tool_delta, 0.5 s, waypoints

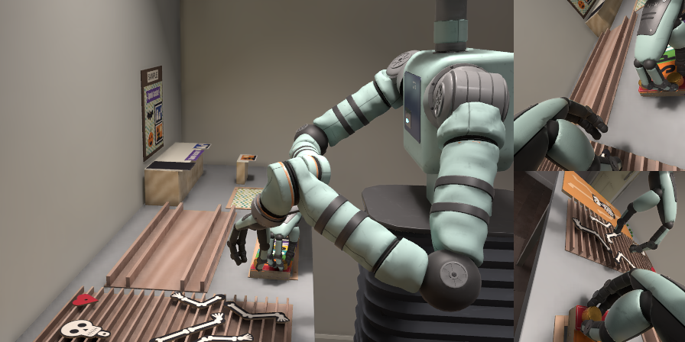R 64 473 1086, 0 100 0, -69 0 -73, 13, tips 13 26 104, 20 52 105, 5 53 104. L -4 421 968, -1 100 0, 73 1 -69, 32, tips 13 -17 104, 20 -62 105, 6 -62 105. Base. Camera 505, 1 25 97, 100 -2 0

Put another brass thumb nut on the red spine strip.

R502500500500500565487t500508498i499497499m500496499 L500500500t500500500i500500500m500500500 B500500500
